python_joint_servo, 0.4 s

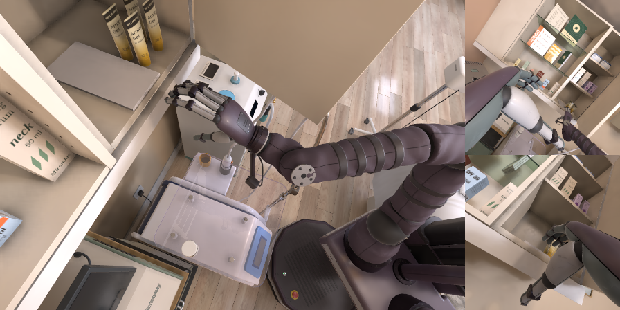R joints 1 -6 -17 103 25 -41 -47, 566 -628 1323, 67 -64 -37, 27 -25 93, 114, tips 15 -25 137, 21 110 140, 4 110 140, -13 110 136, -28 111 118. L joints -54 -35 -9 106 12 33 46, 338 76 1516, -2 -99 -11, -96 5 -26, 114, tips 15 24 137, 21 -109 141, 4 -109 141, -13 -110 136, -28 -111 118. Torso joints 495. Camera 629 -352 1745, -27 -34 -90, -91 41 11
right.servo_j([0.021, -0.098, -0.298, 1.797, 0.439, -0.714, -0.820])
right.gripper.move(0.114)
right.move_thumb(0.015, -0.025, 0.137)
right.move_index(0.021, 0.110, 0.140)
right.move_middle(0.004, 0.110, 0.140)
right.move_ring(-0.013, 0.110, 0.136)
right.move_little(-0.028, 0.111, 0.118)
left.servo_j([-0.941, -0.612, -0.149, 1.848, 0.215, 0.570, 0.797])
left.gripper.move(0.114)
left.move_thumb(0.015, 0.024, 0.137)
left.move_index(0.021, -0.109, 0.141)
left.move_middle(0.004, -0.109, 0.141)
left.move_ring(-0.013, -0.110, 0.136)
left.move_little(-0.028, -0.111, 0.118)
torso.move(0.495)

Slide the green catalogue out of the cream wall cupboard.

right.servo_j([0.096, 0.156, -0.371, 1.522, 0.339, -0.631, -0.608])
right.move_thumb(0.015, -0.024, 0.137)
right.move_middle(0.004, 0.110, 0.141)
right.move_little(-0.028, 0.112, 0.118)
left.servo_j([-0.943, -0.612, -0.151, 1.846, 0.215, 0.571, 0.796])
